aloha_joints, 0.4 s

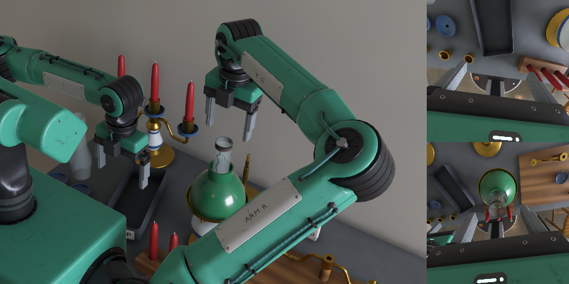R joints 137 33 -112 100 -52 89 -121, 519 -140 361, 0 0 -100, 0 -100 0, 79. L joints 96 30 -80 123 102 -98 95, 419 65 199, 0 0 -100, 0 -100 0, 110. Torso joints 512. Camera -403 -587 1105, 70 36 -61, 52 -85 8
[1.673, 0.517, -1.389, 2.145, 1.772, -1.716, 1.651, 1.00, 2.393, 0.572, -1.963, 1.746, -0.900, 1.562, -2.106, 0.72, 0.512]

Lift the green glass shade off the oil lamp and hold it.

[1.672, 0.517, -1.390, 2.145, 1.770, -1.716, 1.651, 1.00, 2.359, 0.593, -1.996, 1.842, -0.939, 1.472, -2.062, 0.72, 0.512]
